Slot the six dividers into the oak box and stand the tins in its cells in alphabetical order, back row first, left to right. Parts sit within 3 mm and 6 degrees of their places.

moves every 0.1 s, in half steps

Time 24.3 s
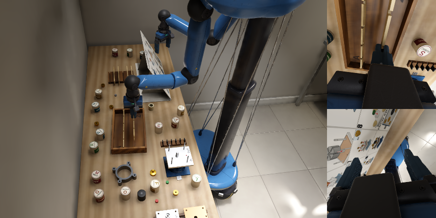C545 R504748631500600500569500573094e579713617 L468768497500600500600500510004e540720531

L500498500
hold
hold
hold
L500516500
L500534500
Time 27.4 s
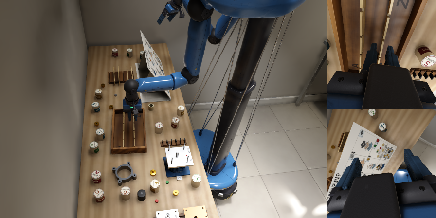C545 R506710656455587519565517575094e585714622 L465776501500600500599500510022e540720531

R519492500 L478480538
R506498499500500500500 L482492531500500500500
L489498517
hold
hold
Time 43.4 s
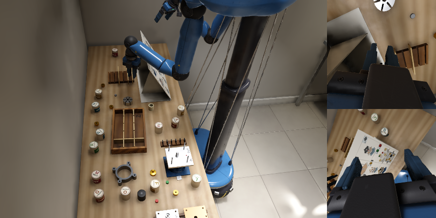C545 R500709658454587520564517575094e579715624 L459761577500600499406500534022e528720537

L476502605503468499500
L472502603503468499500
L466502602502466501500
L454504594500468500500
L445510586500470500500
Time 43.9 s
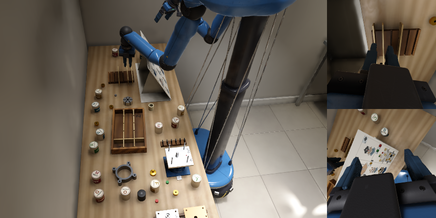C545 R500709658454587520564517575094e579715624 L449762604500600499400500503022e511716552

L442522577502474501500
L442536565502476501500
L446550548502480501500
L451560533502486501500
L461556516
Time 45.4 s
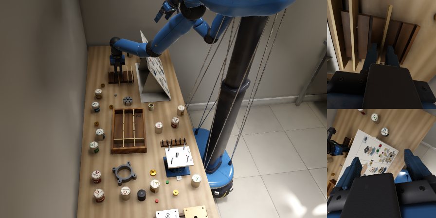C545 R500709658454587520564517575094e579715624 L432787612500600500401500485022e492704566

L501526498
L502512501
hold
L500498500
L500500500500500500478
hold
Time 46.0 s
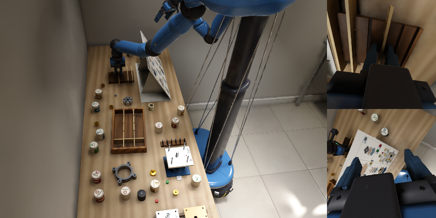C545 R500709658454587520564517575094e579715624 L432790612500600500401500485022e491703566

hold
hold
hold
hold
hold
hold
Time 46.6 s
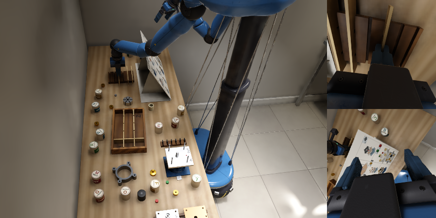C545 R500709658454587520564517575094e579715624 L432790612500600500401500484004e491703566

L501478498
L501456498
L500444500
L502436501
L504430500
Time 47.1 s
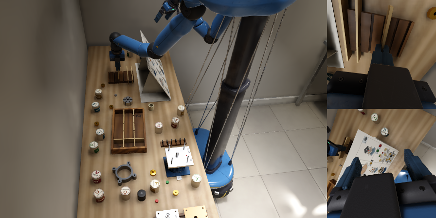C545 R500709658454587520564517575094e579715624 L432776612500600500401500485004e494706564

L510430499
L527440484
L546454465
L554466452
L553476443
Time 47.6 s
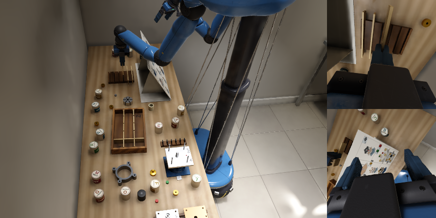C545 R500709658454587520564517575094e579715624 L441763606500600500401500485004e504712557

L547490433
L538506429
L515520443
L495528463
L492520483
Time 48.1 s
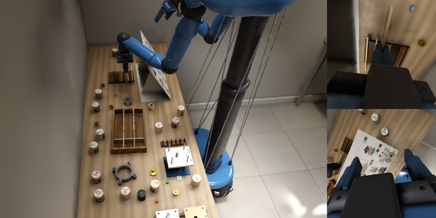C545 R500709658454587520564517575094e579715624 L448766590500600500401500484004e514717547

hold
L500500500
hold
hold
B495505500
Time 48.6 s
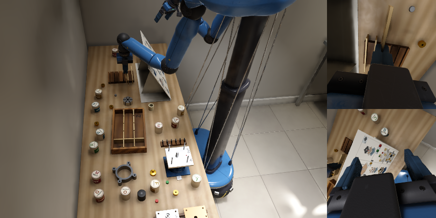C545 R500709658454587520564517575094e579715624 L447766590500600500401500485004e514717547

B485512500
B477519500
B474521501
B475520501
L500498496502500501500 B481515501
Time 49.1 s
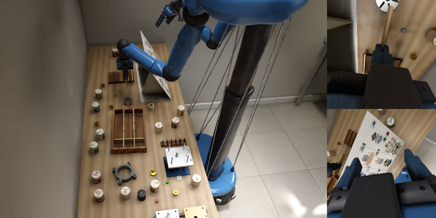C545 R502708640454587520564517575094e581715610 L450766572500600501401500484004e516717532

B491508500
hold
hold
hold
hold
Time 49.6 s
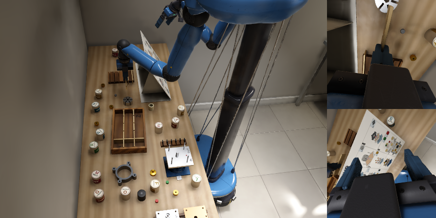C545 R502710642454587519564517575094e581715607 L449766574500600499401500484004e516717529

hold
hold
hold
hold
hold
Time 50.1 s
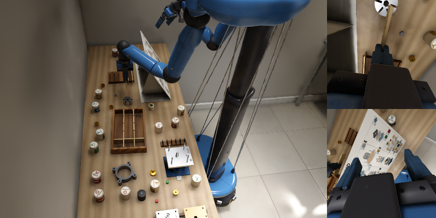C545 R502709640454587520564517575094e581715606 L450766572500600500401500484004e516717528

L502502485500490500500
L506504457500478500500
L509506430500466500500
L513508413500458500500
L514510404500454500500
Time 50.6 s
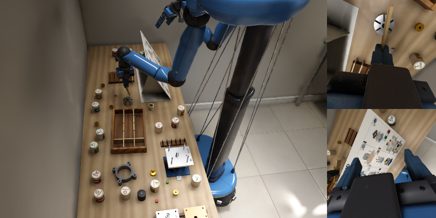C545 R502709640454587520564517575094e581715607 L452768556500600501410500457004e522719523

L514512404500452500500
L514512404498450499500
L514512404497448501500
L515510403497450501500
L514510400498450499500
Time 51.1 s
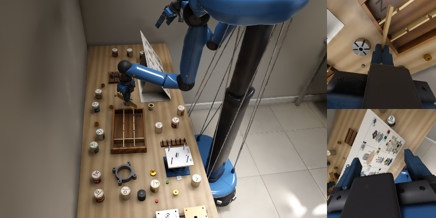C545 R502709640454587520564517575094e581715607 L456771529500600501441501420004e533720516

L511512400498450499500
L513512402497450501500
L513512402497450501500
L512510403497450501500
L512510406498452499500
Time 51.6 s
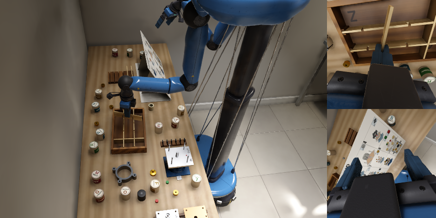C545 R502709640454587520564517575094e581715607 L459774501500600500485500401004e538720516

L513510413498456499500
L509508430497466501500
L506506449497476501500
L503502473500486500500
L500500493500496500500
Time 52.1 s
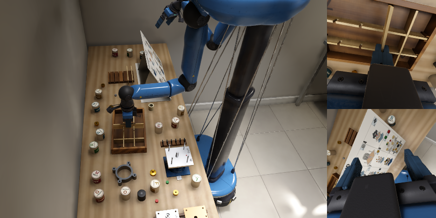C545 R502709640454587520564517575094e581715607 L461776487500600500510500400004e536720516

hold
hold
L501504498500500496500
L500508496501500491500
L499510497501500491500
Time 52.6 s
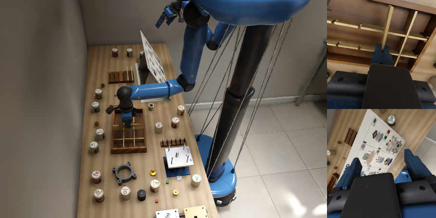C545 R502709640454587520564517575094e581715607 L461777487504600500510500400004e534720515

L500512500500498493500
L500512500
L498510499
L498508499
L496508500
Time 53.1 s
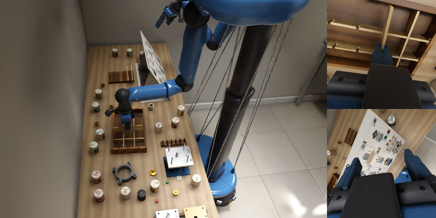C545 R502709640454587520564517575094e581715607 L461780487507600500511500401004e532720515

L496510500
L497512501501500503500
L498512499500500507500
L500514500498502511500
L500518500499500509500
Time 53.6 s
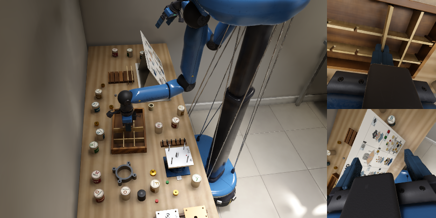C545 R502709640454587520564517575094e581715607 L461784487501600500510500401004e534720516

L500522500500500504500
L500524500
L500524500
L500516500
hold
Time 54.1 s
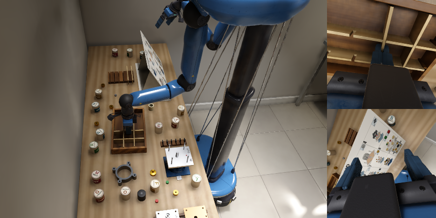C545 R502709640454587520564517575094e581715607 L461789487500600500510500401004e535720516

hold
hold
hold
L501500498
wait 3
L501500498500500500518
hold
hold
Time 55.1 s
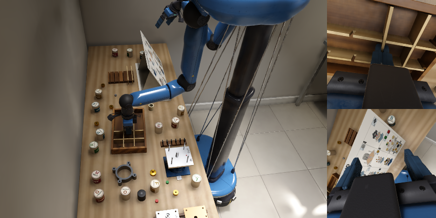C545 R502709640454587520564517575094e581715607 L461789487500600500510500401004e535720516

hold
hold
hold
L500484500
L500460500
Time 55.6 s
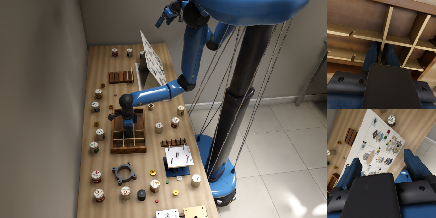C545 R502709640454587520564517575094e581715607 L461788487500600500510500401022e535720516

L498444511500504500500
L496440528500510500500
L493454555500518500500
L490482586500528500500
L488498604500534500500
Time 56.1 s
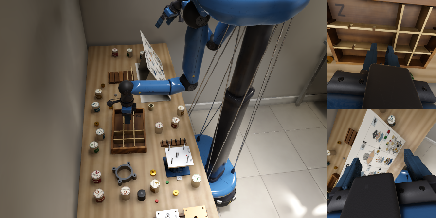C545 R502709640454587520564517575094e581715607 L460776499500600499496499400022e538720517

L488498608502534501500
L489490607503534499500
L488478604503534499500
L487468603502534501500
L488460601500534500500
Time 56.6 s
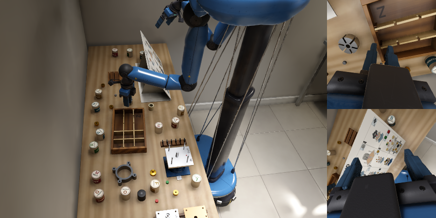C545 R502709640454587520564517575094e581715607 L457772528499600499464499407022e536720516

L489458602501532498500
L495462604503532499500
L502468605503534499500
L506472606503534499500
L506478606501534498500
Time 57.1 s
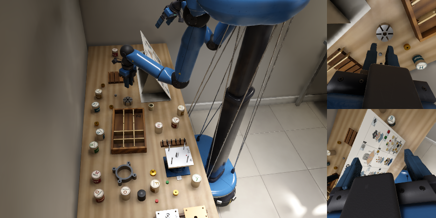C545 R502709640454587520564517575094e581715607 L456762557500600500436500423022e526719521

L499488609500534500500
L492496609502536501500
L488500608503536499500
L487506610501534498500
L485514609500534500500
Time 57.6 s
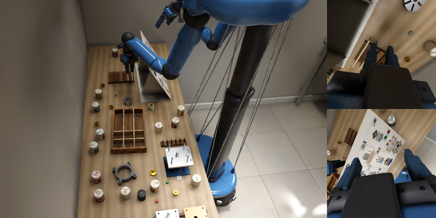C545 R502709640454587520564517575094e581715607 L455761587500600499414500449022e514715535

L481524604502534501500
L475536598503532499500
L472546592503530499500
L472548584502528501500
L476546570502524501500
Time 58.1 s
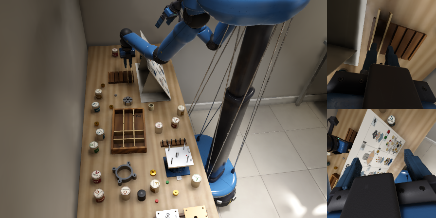C545 R502709640454587520564517575094e581715607 L448772613500600499403500476022e501704554

L485544545502516501500
L493534522502508501500
L496516507
hold
hold
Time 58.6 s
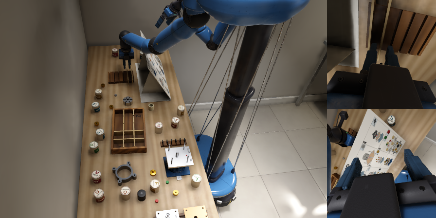C545 R502709640454587520564517575094e581715607 L446779620500600500401500484022e496697562

hold
L501510487
L504520474
L504534474
L503544481502500501500
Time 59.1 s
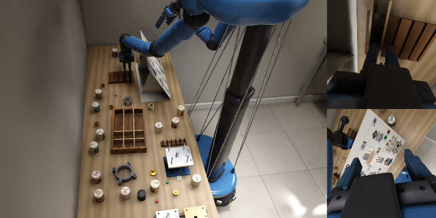C545 R502709640454587520564517575094e581715607 L447783616500600500401500484022e497700559

L501538491
L501526498
L500512500
hold
hold
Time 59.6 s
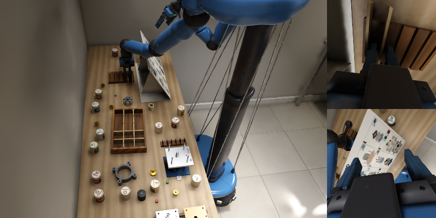C545 R502709640454587520564517575094e581715607 L447790614500600500401500484022e496699560

L500500500500500500478
hold
L500498500
hold
hold
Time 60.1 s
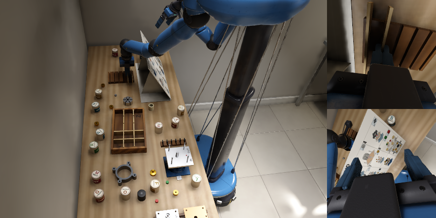C545 R502709640454587520564517575094e581715607 L447790614500600500401500484004e496699560

hold
hold
hold
L500478500
L502452501
L502426501
